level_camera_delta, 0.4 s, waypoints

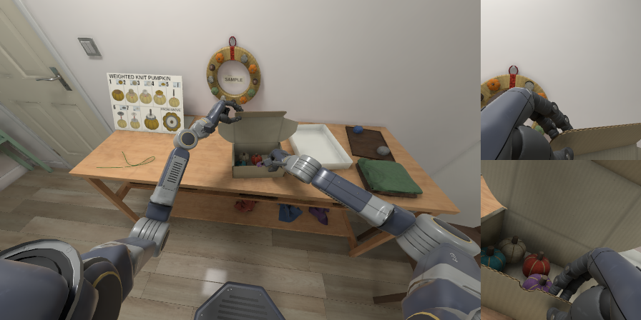R 128 521 466, -25 94 23, 3 -23 97, 12, tips 15 32 124, 24 59 126, 5 58 125, -10 42 57, -22 41 52. L -6 326 568, 80 41 43, 2 70 -71, 10, tips 13 -33 124, 25 -58 125, 4 -59 125, -10 -42 57, -22 -41 52. Base. Camera 1399, 0 72 70, 100 0 0

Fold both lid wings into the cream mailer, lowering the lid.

R514450508499501508523t500490500i500513499m501513500r500498508l501498506 L457483488479496498524t502511501i499486500m501487501r500501506l501502507 B500500500
